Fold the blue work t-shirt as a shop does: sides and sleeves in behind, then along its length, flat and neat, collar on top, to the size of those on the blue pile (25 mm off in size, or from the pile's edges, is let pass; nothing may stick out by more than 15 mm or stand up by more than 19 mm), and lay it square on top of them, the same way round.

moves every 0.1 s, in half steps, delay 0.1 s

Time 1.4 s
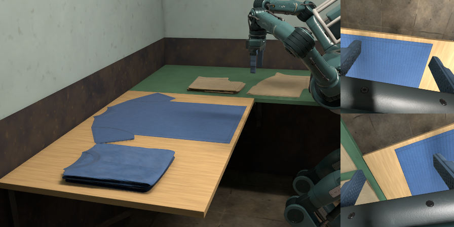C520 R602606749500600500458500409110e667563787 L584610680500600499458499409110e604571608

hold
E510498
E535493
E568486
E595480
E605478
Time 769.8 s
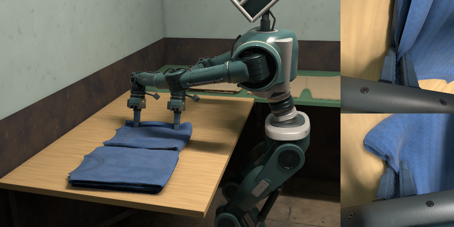C520 R500676682492595471477470407008e539626766 L456676698491595472477470407007e501611651

R501500498503500497500 L497502495504498499500
R501494496505498497500 L496496493506498498500
R500486494507498496500 L496488493506500498500
R498478492509500495500 L496480493508500498500
R498476492510500497500 L497474490510498497500
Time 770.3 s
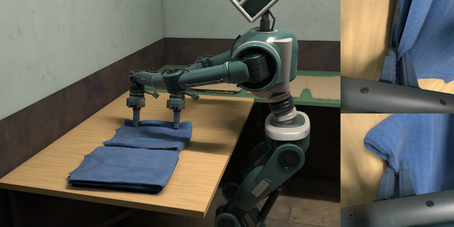C520 R500673682495597475477475406007e537624764 L455674697492597476477474406007e499611647

R497474490512500497500 L497474488512498497500
R497472490512500497500 L497474490512500497500
R496474486512500497500 L497474488512502497500
R496476486512500497500 L497474488514500496500
R496478486512500497500 L496478486514500496500
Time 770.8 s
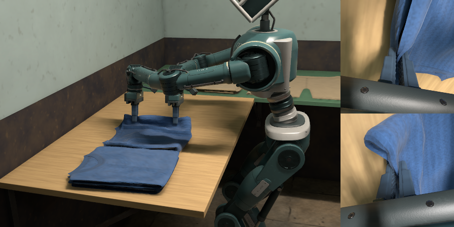C520 R499666678498599487476487404007e531618755 L454666693495599487477487404007e495609635

R496478486512500497500 L496480486512500497500
R496478486514500496500 L496480486512500497500e493490465
R496478485514500496500 L496478486512500497500
R496480485512500497500 L496480485512500497500
R496482485512500497500 L496482485514500496500
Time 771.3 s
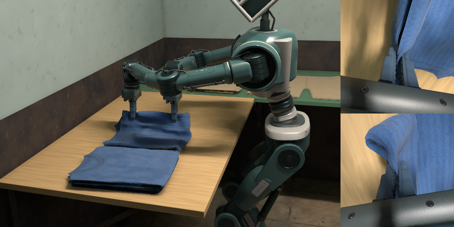C520 R498660674501600498476499403007e526612746 L453660690498600498476498403007e493607626

R495482483512500499500 L495482483514500496500
R495482481512500499500 L497482480512500499500
R495484481512500497500 L497484480512500499500
R495486481514500496500 L495486481514500496500
R494488479512500497500e490470455 L494488479511500495500
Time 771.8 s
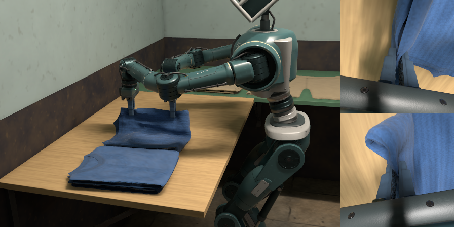C520 R497655670503600508476509403007e523608737 L452656685500600509476509403007e493608618

R494488477512500497500e492464456 L494490477512500497500
R496490478510500497500e495470460 L494492479510500497500
R497494482508500498500e496476464 L495492483508500498500
R496496486506500498500e500482475 L499496488506500498500
R497496490504500499500e499482480 L497498490504500499500
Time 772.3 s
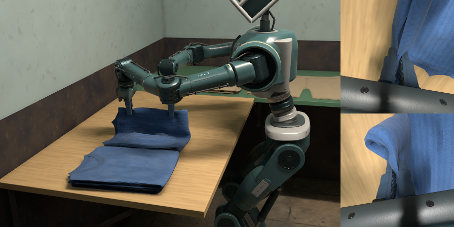C520 R496653665505598518476518405007e522601726 L451653680503598518477518404007e493608610

Re500490492
L499500498502500499500
R500500500
hold
hold
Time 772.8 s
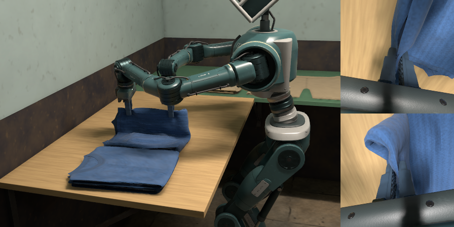C520 R495653664506598519477519405007e522599724 L451653679503598519477520405007e494609608

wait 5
B500502500
B500506500
B500511500
B500516500
B500521500
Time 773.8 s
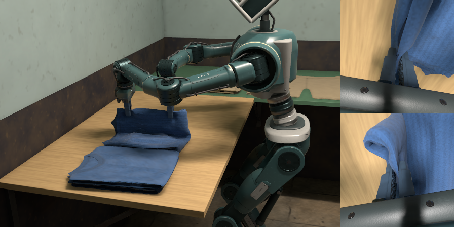C520 R494653660506598519476519405007e521599720 L450653675503598519477520405007e493609604

B500525500
B500528500
B500531500
B500534500
B500536500
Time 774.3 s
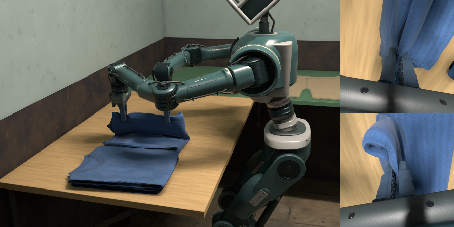C520 R491653647506598519476519405007e518599708 L446653662503598519477520405007e490609592

B500537500
B500537500
B500537500
B500537501
B500536501
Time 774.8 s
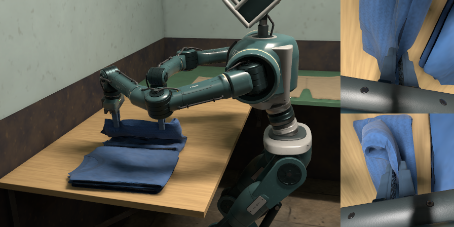C520 R485653625506598519477519405007e511599685 L440653640503598519477520405007e483609569

B500534500
B500531500
B500527500
B500524500
B500520500
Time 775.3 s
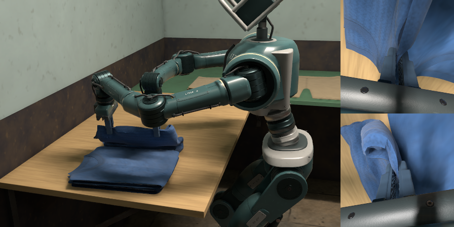C520 R481653611506598519477520405007e508599672 L436653625503598519477520405007e480609556

B500516500
B500511500
B500507500
hold
hold
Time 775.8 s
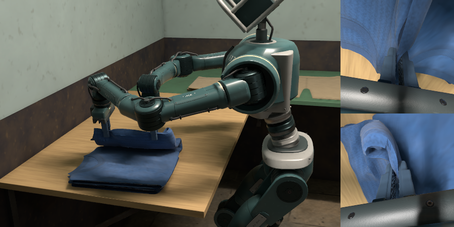C520 R479653604506598519477520405007e506599664 L435653619503598519477520405007e478609549

hold
hold
hold
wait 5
B500502500
B500507500
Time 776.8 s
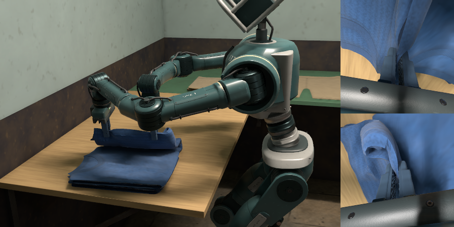C520 R479653604506598519477519405007e506599664 L435653619503598519477520405007e478609548

B500514500
B500521500
B500526500
B500530500
B500533501
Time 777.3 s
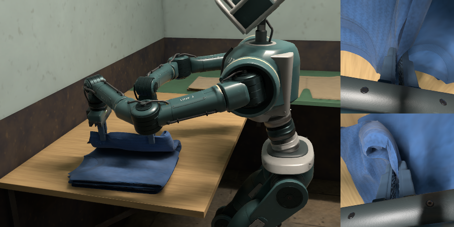C520 R477653595506598519477519405007e503599656 L432653610503598519477520405007e476609540

B500534501
B500534500
B500532500
B500529500
B500524500
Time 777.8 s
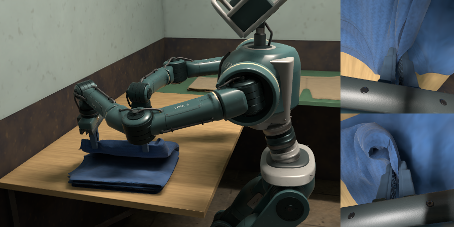C520 R472653576506598519477520405007e498599636 L427653591503598519477520405007e470609520

B500519500
B500513500
hold
hold
hold
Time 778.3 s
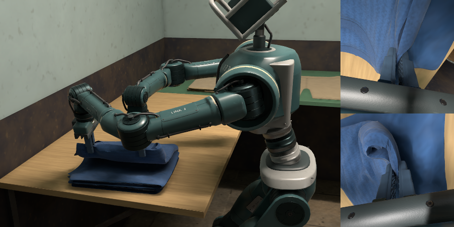C520 R470653570506598519477520405007e496599630 L425653585503598519477520405007e469609514

hold
hold
hold
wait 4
R499502498 L499502498
R499506498 L499506496
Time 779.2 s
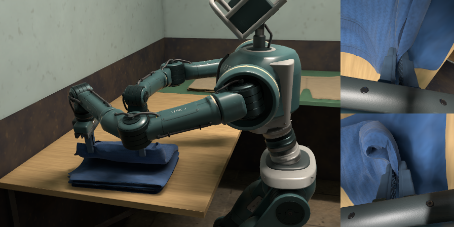C520 R470653570506598519477519405007e496599630 L426653585503598519477520405007e469609514

R501512496 L498512494
R500516494 L500514494
R498516492 L500516492500502500500
R498516492501500502500 L498516492
R500516492499500502500 L498516492
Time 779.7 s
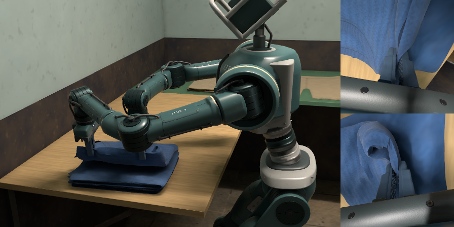C520 R470656569505598519477520405007e497601628 L425657583504598519476520405007e469611513

R500516492 L500516492499500502500
R500518492 L500516492
R499518490 L500514492498500501500
R499516490498502501500 L500514492
R500514492 L500514492
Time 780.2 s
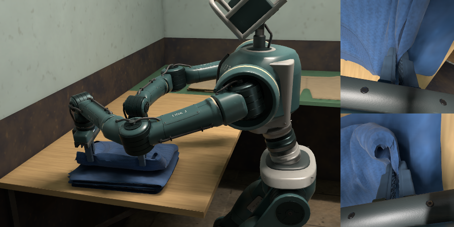C520 R470660567504598518477519405007e497603627 L425660582503598518476518405007e470612512

R500512494498500501500 L500512494
R500508494 L498510494498500501500
R499504496
R499502498
hold
